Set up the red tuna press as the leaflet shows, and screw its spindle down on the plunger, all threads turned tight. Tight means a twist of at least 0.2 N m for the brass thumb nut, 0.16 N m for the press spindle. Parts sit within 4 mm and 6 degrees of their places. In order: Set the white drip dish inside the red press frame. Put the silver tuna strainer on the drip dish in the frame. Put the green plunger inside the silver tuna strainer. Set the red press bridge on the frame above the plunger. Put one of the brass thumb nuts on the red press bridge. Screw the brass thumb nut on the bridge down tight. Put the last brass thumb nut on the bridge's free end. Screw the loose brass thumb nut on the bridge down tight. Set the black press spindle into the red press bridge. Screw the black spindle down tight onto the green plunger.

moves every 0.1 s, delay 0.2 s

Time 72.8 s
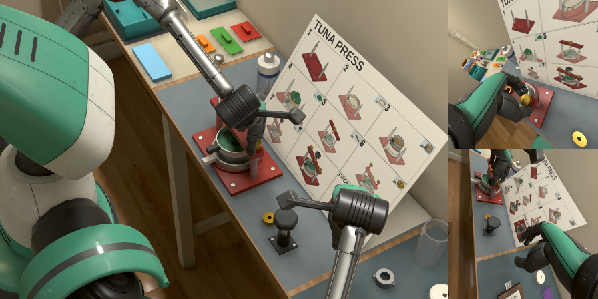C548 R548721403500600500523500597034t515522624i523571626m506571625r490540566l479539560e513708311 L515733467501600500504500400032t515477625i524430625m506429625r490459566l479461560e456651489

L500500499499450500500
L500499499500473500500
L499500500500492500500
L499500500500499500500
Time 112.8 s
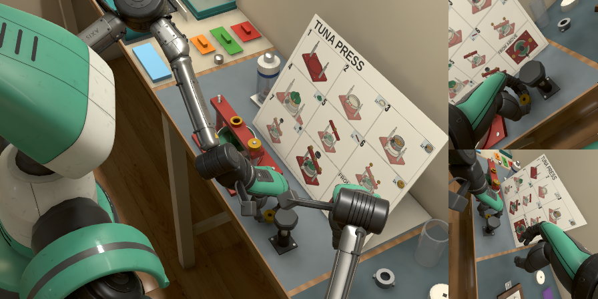C548 R548721403500600500523500597034t515522624i523571626m506571625r490540566l479539560e513708311 L522755439500600500407500464019t515470624i524436625m506436624r490460563l479461557e460664494

L492446518500498500500t504469487i497518493r500500497l500500498e467474516
L488450527500492500500t504470488i497516494m500514494r500500497l500500498e464478518
L486461533500477500500t504472489i497515495m500513495l500500498e473482510
L485474536500461500500t503474490i497514495m500512495r500499498l500499498e487485498
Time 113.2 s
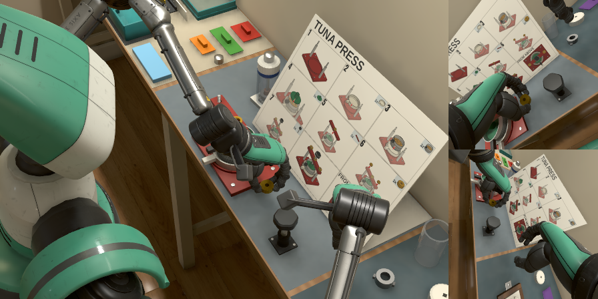C548 R548720403500600500523500597034t515522624i523571626m506571625r490540566l479539560e513708311 L519734447500600500408500460018t515470624i525437625m506437624r490460559l479460554e447654501

L484483538500453500500t503475491e494488494
L483489541500451501500t503476491i497513495m500511495r500499499l500499499e497492495
L482494546500450501500t503477492r499499499l500499499e497496499
L480498551500450501500i498513496m500511496e496500503
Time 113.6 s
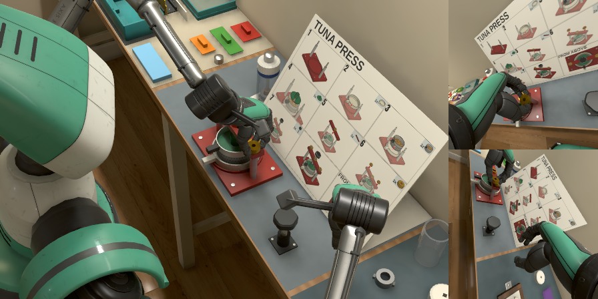C548 R548721403500600500523500597034t515522624i523571626m506571625r490540566l479539560e513708311 L512726463500600499449499414019t514471624i524437625m506436625r491459557l479459552e443649500

L478501553500450501500r500499499e495504507
L478502553501451500500t503476491r500499499e494506510
L479502551501453500500t503477492m499512495e494508511
L480503548500457501500e493509512
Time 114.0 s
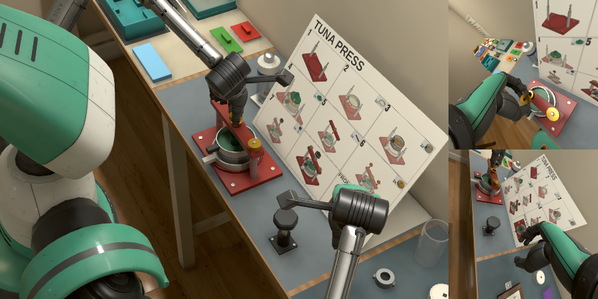C548 R548721404500600500523500597034t515522624i523571626m506571625r490540566l479539560e513708311 L503725485501600499518499402019t514470624i525437626m507436625r490458556l478458551e439650503

L484503539500470501500
L489501528501485501500
L494500515501494500500
hold
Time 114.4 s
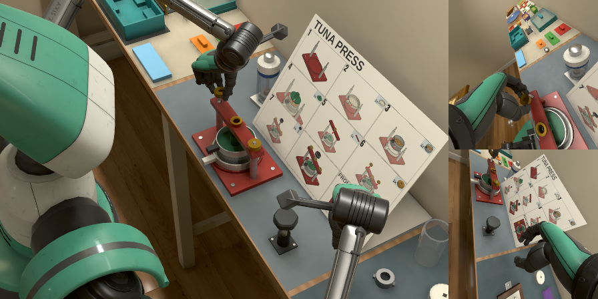C548 R548721404500600500523500597034t515522624i523571626m506571625r490540566l479539560e513708311 L496726501500600499559499419019t514470624i525437626m506436625r490458556l478458551e435653508

hold
hold
Lt504478493r500499500
L500502500
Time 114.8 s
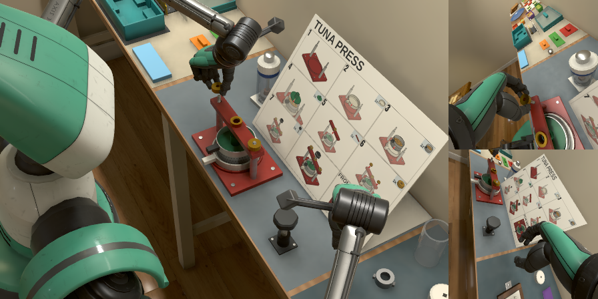C548 R548721403500600500523500597034t515522624i523571626m506571625r490540566l479539560e513708311 L496726502501600500561499420019t514470624i525437626m506436625r490458556l478458551e435653509

L501505500501500501500
L501506500
L501505500m500509496
L501505500
